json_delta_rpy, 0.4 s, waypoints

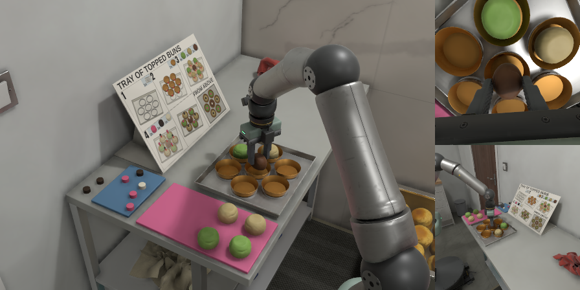R 518 -280 64, 0 0 -100, -36 -93 0, 43. Base. Camera -30 603 863, 50 -63 -59, -78 -62 0

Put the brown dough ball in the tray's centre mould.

{"arm": {"position": {"x": 1.5, "y": -0.2, "z": -14.5}, "grip": 0.38}}
